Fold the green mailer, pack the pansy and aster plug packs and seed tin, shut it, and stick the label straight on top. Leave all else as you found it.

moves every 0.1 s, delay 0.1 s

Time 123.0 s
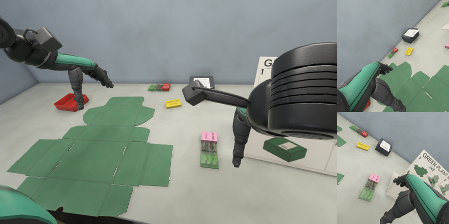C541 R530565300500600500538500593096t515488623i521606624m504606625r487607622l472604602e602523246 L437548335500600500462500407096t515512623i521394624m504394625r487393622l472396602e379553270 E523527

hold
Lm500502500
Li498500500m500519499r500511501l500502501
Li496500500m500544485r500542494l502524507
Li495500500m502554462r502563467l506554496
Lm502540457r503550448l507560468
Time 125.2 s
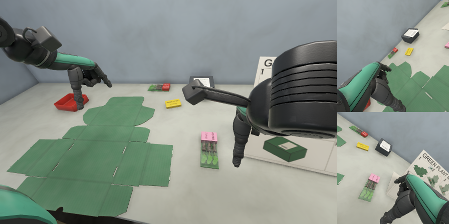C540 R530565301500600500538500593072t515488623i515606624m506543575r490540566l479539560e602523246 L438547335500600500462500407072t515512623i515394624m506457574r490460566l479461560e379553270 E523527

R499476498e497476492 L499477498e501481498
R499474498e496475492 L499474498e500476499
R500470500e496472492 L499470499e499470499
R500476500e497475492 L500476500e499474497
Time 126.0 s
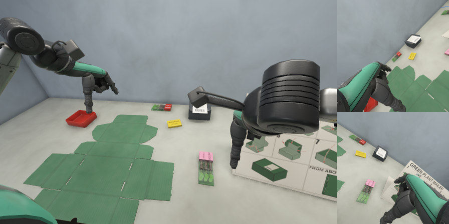C535 R535568310500600501539499592072t515488623i515606624m506543574r490540566l479539560e603525248 L442550345500600501461501408072t515512623i515394624m506457574r490460566l479461560e383555279 E523527

R500479500e497476493 L500479500e499475496
R500476500e497475493 L500477501e499474497
R501477500e497475494 L500478500e499474497
R501479500e497477495 L500479500e499476498
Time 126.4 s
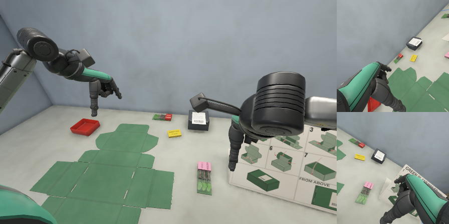C533 R537570314500600501539499592072t515488623i515606624m506543574r490540566l479539560e603526250 L444552350500600501461501408072t515512623i515394624m506457574r490460566l479461560e385556282 E523527

R500482500e498481496 L501482500e500480498
R500484501e498482496 L501483501e501481498
R500488501499500500500e498483496 L500488501e502485497
R501494500 L500494500499500500500e502493499
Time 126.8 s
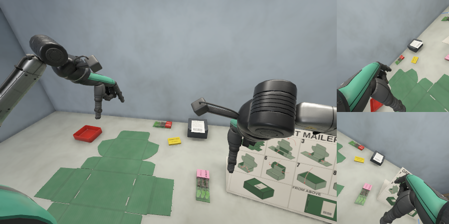C531 R538573317500600500539500592072t515488623i515606624m506543574r490540566l479539560e604528251 L446555353500600501461501408072t515512623i515394624m506457574r490460566l479461560e386558285 E523527

R500499500 L500500500
hold
hold
hold
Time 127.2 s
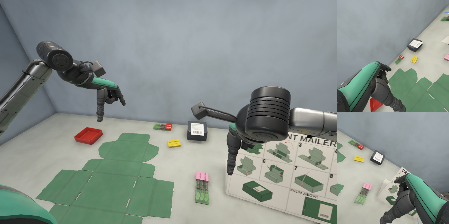C531 R538574318500600500539500592072t515488623i515606624m506543574r490540566l479539560e604528251 L446556354500600500461500408072t515512623i515394624m506457574r490460566l479461560e387559285 E523527

hold
L500498499 B499503503
B498509511
B496519522
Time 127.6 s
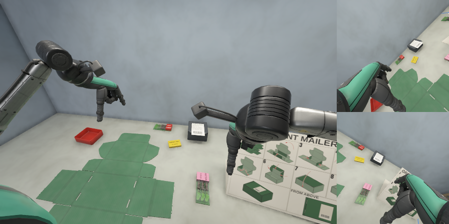C531 R538574318500600500539500592072t515488623i515606624m506543574r490540566l479539560e603528251 L446556354500600500461500408072t515512623i515394624m506457574r490460566l479461560e385558285 E523527

B494528532
B492535541
B491541548
B490545554
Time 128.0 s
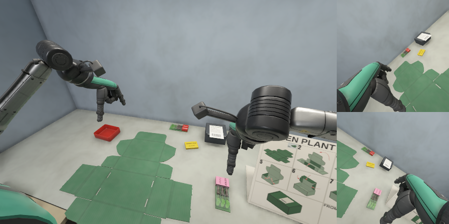C531 R538574318500600500539500592072t515488623i515606624m506543574r490540566l479539560e604528251 L446556354500600500461500408072t515512623i515394624m506457574r490460566l479461560e387558285 E523527

B489548557
B488549558
B488548557
B489546554
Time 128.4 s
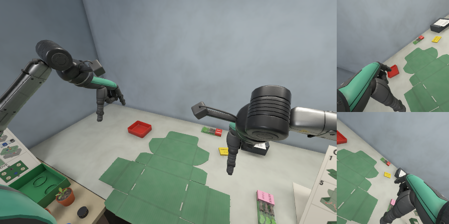C531 R538574318500600499539500592072t515488623i515606624m506543574r490540566l479539560e604528251 L446556353500600500461500408072t515512623i515394624m506457574r490460566l479461560e387558285 E523527

B490541549
B492536542
B493528534
B496520524
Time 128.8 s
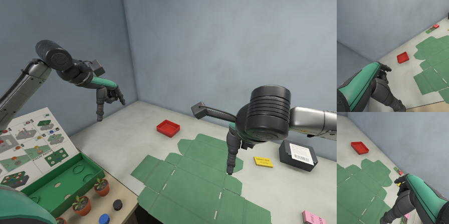C531 R538574318500600500539500592072t515488623i515606624m506543574r490540566l479539560e605528251 L446556354501600500461500408072t515512623i515394624m506457574r490460566l479461560e388558285 E523527

B498511513
hold
hold
hold
